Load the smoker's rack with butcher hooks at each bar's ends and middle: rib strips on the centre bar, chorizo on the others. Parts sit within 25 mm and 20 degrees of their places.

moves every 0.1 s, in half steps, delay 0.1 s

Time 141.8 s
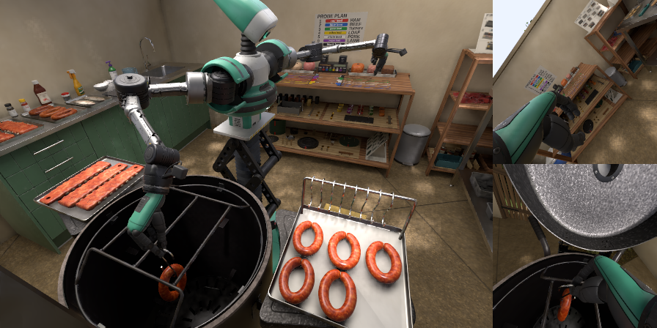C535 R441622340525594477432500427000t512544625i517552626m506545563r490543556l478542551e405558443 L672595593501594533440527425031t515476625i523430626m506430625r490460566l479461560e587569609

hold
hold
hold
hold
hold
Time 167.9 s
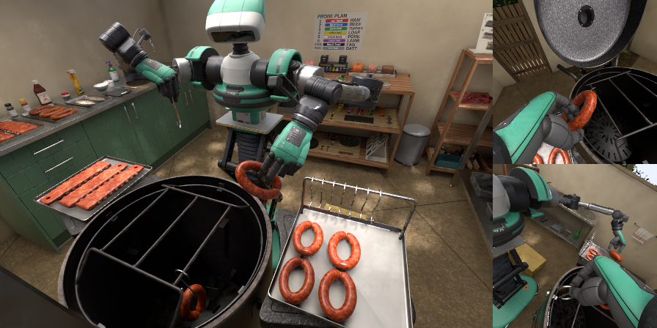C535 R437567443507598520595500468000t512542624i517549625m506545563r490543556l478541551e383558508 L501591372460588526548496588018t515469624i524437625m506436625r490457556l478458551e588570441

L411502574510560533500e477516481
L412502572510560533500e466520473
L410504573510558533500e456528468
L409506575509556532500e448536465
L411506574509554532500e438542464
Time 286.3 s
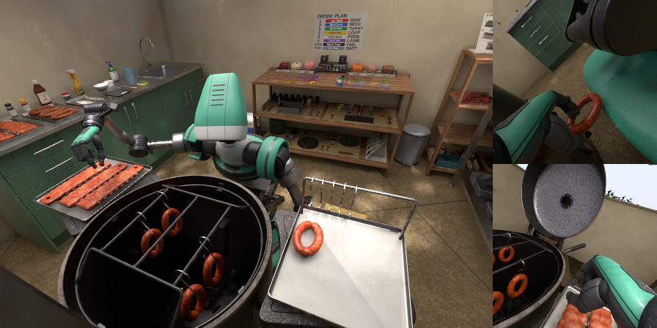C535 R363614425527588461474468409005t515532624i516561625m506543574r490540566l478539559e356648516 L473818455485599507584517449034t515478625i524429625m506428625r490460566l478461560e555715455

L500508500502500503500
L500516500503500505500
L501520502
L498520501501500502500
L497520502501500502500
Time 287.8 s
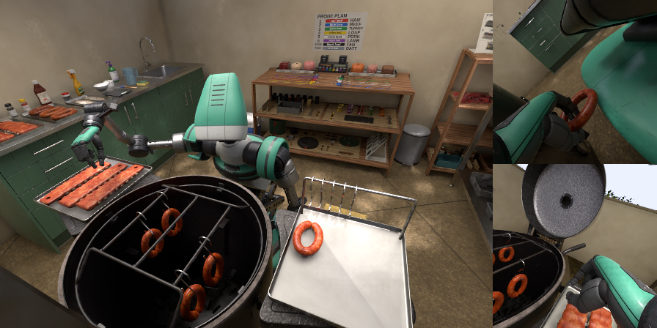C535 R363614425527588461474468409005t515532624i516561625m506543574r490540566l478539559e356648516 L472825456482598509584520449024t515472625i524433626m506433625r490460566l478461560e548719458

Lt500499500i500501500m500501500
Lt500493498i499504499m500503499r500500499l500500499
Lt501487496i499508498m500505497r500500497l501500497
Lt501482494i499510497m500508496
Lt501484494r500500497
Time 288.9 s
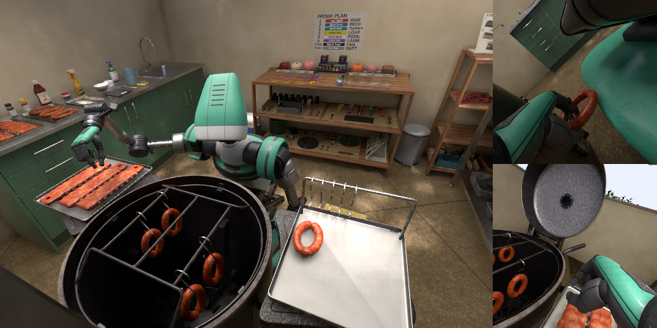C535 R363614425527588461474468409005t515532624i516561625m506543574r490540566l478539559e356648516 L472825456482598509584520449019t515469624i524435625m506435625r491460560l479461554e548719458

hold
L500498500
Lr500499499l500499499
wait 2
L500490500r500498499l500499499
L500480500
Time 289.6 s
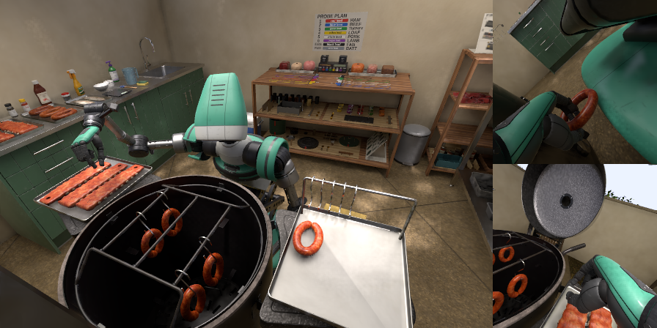C535 R363614425527588461474468409005t515532624i516561625m506543574r490540566l478539559e356648516 L472825455482598509584520449019t515469624i524435625m506435625r490459557l479460552e548719458

L500468500
L500460500e529482483
L505458497
L511460496
L527468491
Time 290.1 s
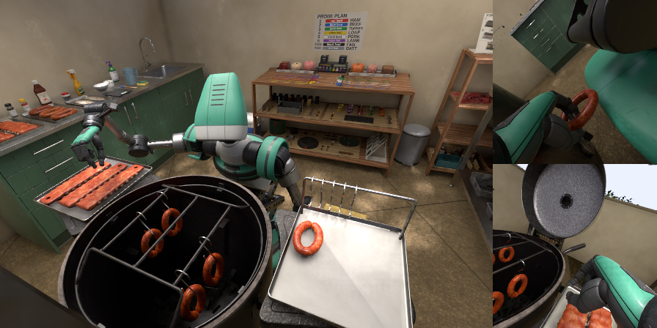C535 R364614425527588461474468409005t515532624i516561625m506543574r490540566l478539559e356647516 L472817455482598509584520449019t515469624i524435625m506435625r490457556l478459551e555715455

L543474482
L558480476
L568486474
L572488472
L573488474
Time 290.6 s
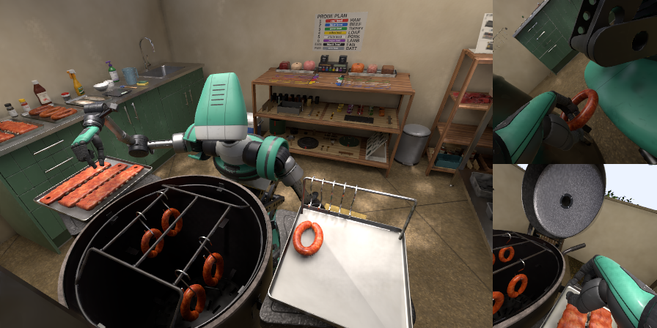C535 R363614425527588461474468409005t515532624i516561625m506543574r490540566l478539559e356647516 L484810451482598509584520449019t515469624i524435625m506435625r490457556l478459551e565708454

L574486476e535468493
L574486476e534466492
L573482479500502500500
L572482481
L569482483
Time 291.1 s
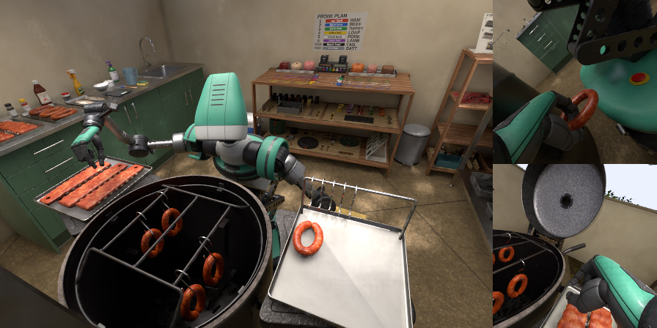C535 R363614424527588461474468409005t515532624i516561625m506543574r490540566l478539559e356648516 L503807444482598509584520449019t515469624i524435625m506435625r490457556l478459551e575700453

L562484487
L546486492500500500500
L528490496
L512496497
hold
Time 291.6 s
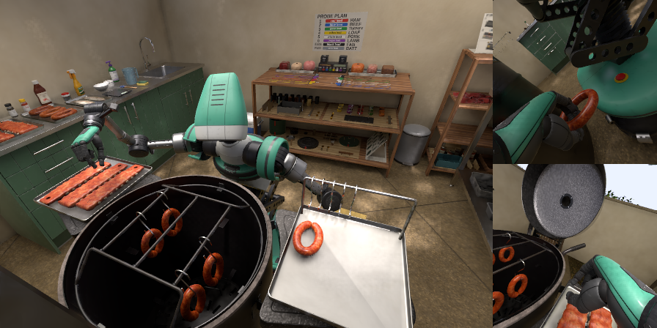C535 R364614425527588461474468409005t515532624i516561625m506543574r490540566l478539559e356647516 L517803441482598509583520449019t515469624i524435625m506435625r490457556l478459551e581693453

hold
hold
L500498500
R501492502 L500492500
R502482503498500501500e504490495 L499484498e500492512
R503472505e507482496 L499476498498500501500e497488523
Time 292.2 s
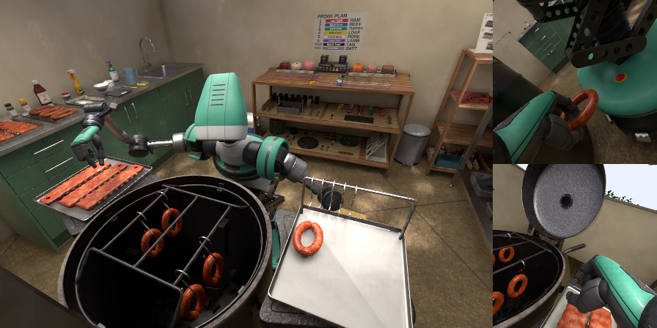C535 R363613425527588461474468409005t515532624i516561625m506543574r490540566l478539559e356647516 L517802441482598509583520449019t515469624i524435625m506435625r490457556l478459551e581693453

R503464505e510468501 L501468497e495480528
R500460504e511460503 L502462499e494476526
R501454502e513454499 L500454500e496468525
R501448502e515450498 L500446500e500462523
R501446502499500503500e513448499 L500446500e499460522
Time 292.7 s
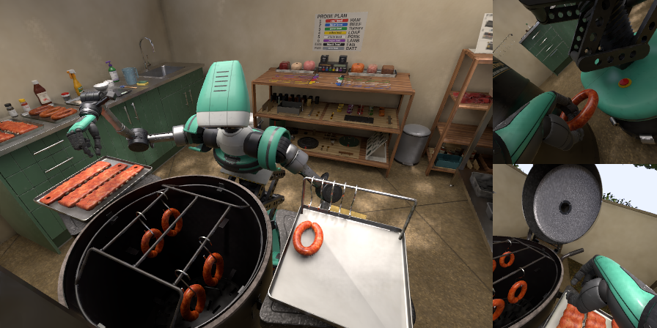C535 R364602426527588461475467409005t515532624i516561625m506543574r490540566l478539559e358639515 L517792440481598508583520449019t515469624i524435625m506435625r490457556l478459551e580687459

R501450502e513450502 L500452500e497462518
R498458501e511454507 L500458500e493466516
R499462498e511456507 L500460500e493468516
R500458500e512456505 L500458500e495466515
R500460500e512456505 L501460502e495466515
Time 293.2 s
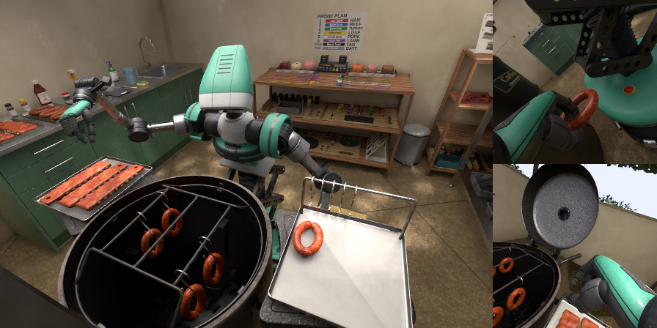C535 R364590426526588460475467409005t515532624i516561625m506543574r490540566l478539559e362625516 L517780440481598508583520449019t515469624i524435625m506435625r490457556l478459551e579678464

R500462500e510458506 L501460502e492466514
R500460500e512456505 L501458502e494464513
R500458500e512454505 L500458500e494464513
R500460500e512456505 L500460500e493464511
R500458500e511454503 L501456502e495462512
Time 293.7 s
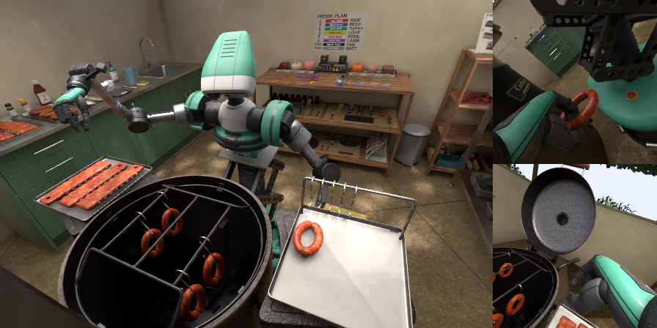C535 R364579426526588461475467409005t515532624i516561625m506543574r490540566l478539559e365614517 L517770440481598508583520449019t515469624i524435625m506435625r490457556l478459551e577669467

R500458500e511454503 L501456502e495462512
R500460500e511456503 L501458502e494464510
R497458499e510454501 L500458500e496462509
R497458499e510454501 L500458500e496464509
R499462498e510458501 L501460502e496464509
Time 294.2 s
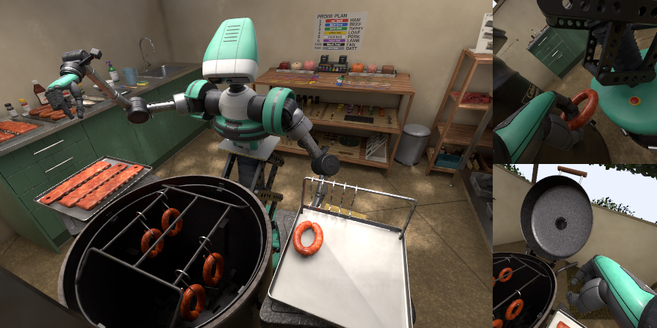C535 R364568426526588461475467409005t515532624i516561625m506543574r490540566l478539559e368602518 L517759440481598508583520448019t515469624i524435625m506435625r490457556l478459551e576659470

R500464500e510460501 L501460502e493464508
R500460500e510456501 L500458500e493462508
R500458500502500499500e510454501 L500456500e493462508
R499458498e509454499 L501456502e495462507
R499460498e509456499 L501458502e495462507
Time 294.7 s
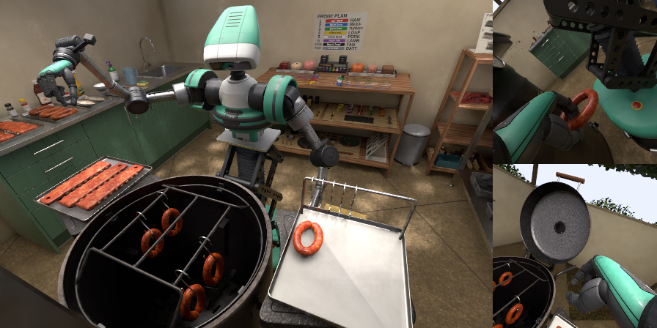C535 R364558425527588461475467409005t515532624i516561625m506543574r490540566l478539559e370590518 L517748441481598508583520448019t515469624i524435625m506435625r490457556l478459551e575649472

R499462498e508460502 L501462502e492464507
R500462500e507460500 L501460502e492464507
R500458500e509458499 L500456500e492462507
R500456500e509456499 L501454502502500499500e492460507
R499456498e508456498 L501456502e492460507
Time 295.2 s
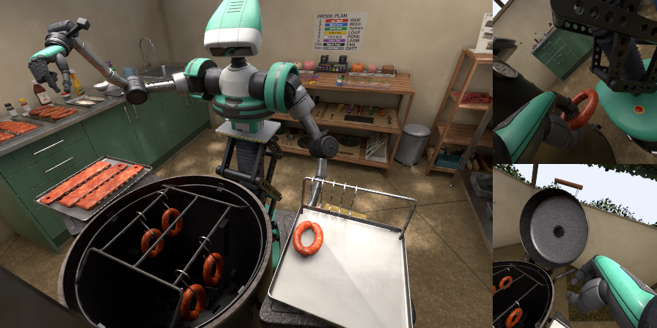C535 R364548425527588461475467409005t515532624i516561625m506543574r490540566l478539559e373579517 L517737441482598508583520448019t515469624i524435625m506435625r490457556l478459551e573640474

R499462498e506460499 L501460502t503483495l500499500e491464508
R499470498e505468501 L501468502e487466505
R499478498e504476500 L501476502e484472505
R499486498 L500484500e489484504
Le494496506
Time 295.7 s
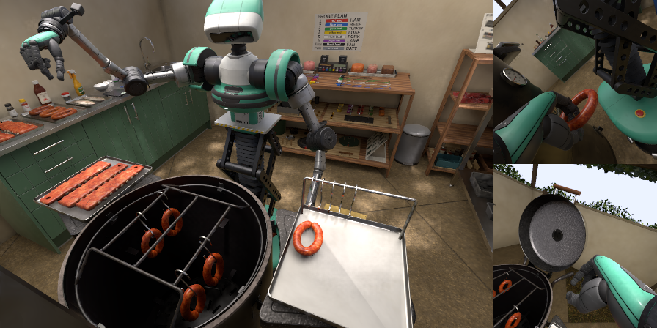C535 R364539425527588461475467409005t515532624i516561625m506543574r490540566l478539559e374569517 L518729441482598509583520448019t516469624i524435625m506435625r490457556l478458551e570630476

hold
hold
hold
hold
L500496500e506494494
Le514486480
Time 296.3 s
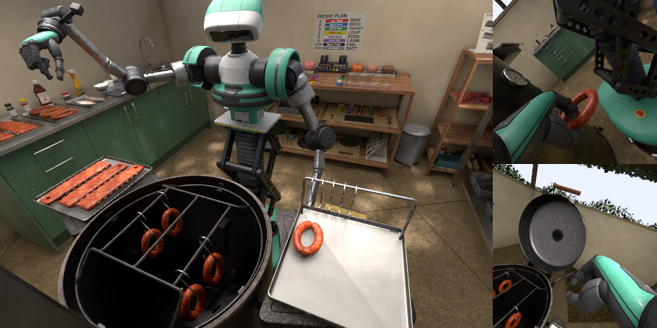C535 R364539424527588461475468409005t515532624i516561625m506543574r490540566l478539559e374568517 L518729441482598509583520449019t516469624i524435625m506435625r490457556l478458551e569630476

L499496498501500502500e520478470
Le518476467
Le515476466
Le512476465
L500498500e509476467
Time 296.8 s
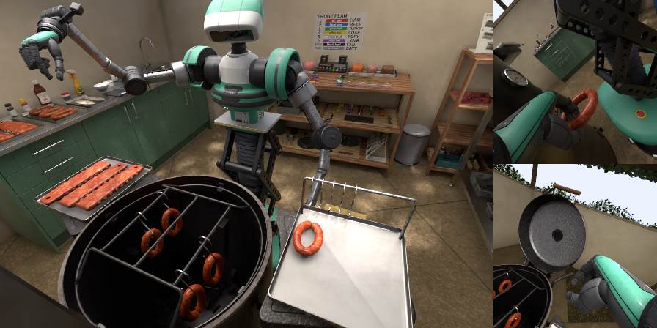C535 R364539424527588461475467409005t515532624i516561625m506543574r490540566l478539559e374568517 L518728441482598509583520449019t516469624i524435625m506435625r490457556l478458551e573625469

Le506478466
L498496501e504478467
L498498501e501478469
Le498480469
Le498484476
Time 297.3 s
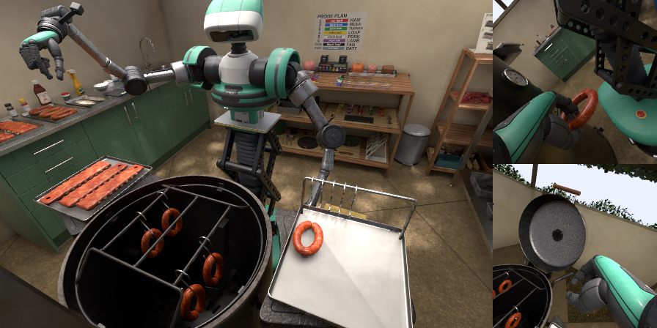C535 R364539424527588461475467409005t515532624i516561625m506543574r490540566l478539559e374568517 L517728441482598509583521448019t516469624i524435625m506435625r490457556l478458551e574620461

hold
hold
hold
L498484501500498500500
L498466501499498498500
L497438502497498495500
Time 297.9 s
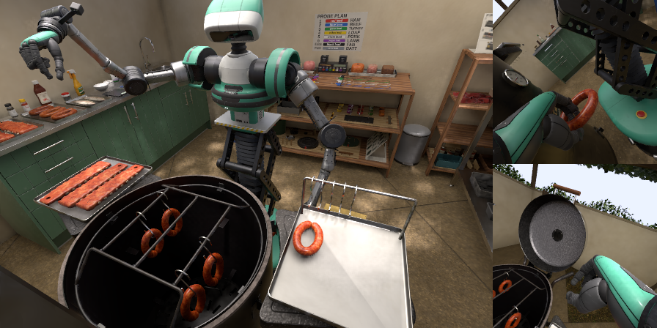C535 R364539424527588461475467409005t515532624i516561625m506543574r490540566l478539559e374568517 L517727441482598509584521449019t516469624i524435625m506435625r490457556l478458551e575617458

L494412506498496492500
L491394508498496492500e555412480
L491388508498496492500
L490388506498496492500
L489388509499496494500
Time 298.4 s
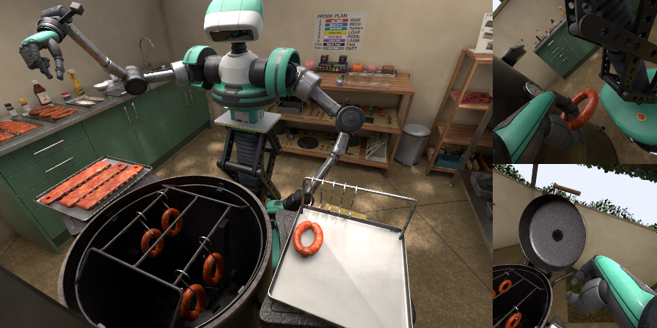C535 R364539424527588461475467409005t515532624i516561625m506543574r490540566l478539559e374568517 L516702442489599505587512452019t516469624i524435625m506435625r490457556l478458551e590594454

L489388509499496494500t501484495
L490388506498496492500
L490388503499496491500
L489388502500496493500
L489388497501496495500
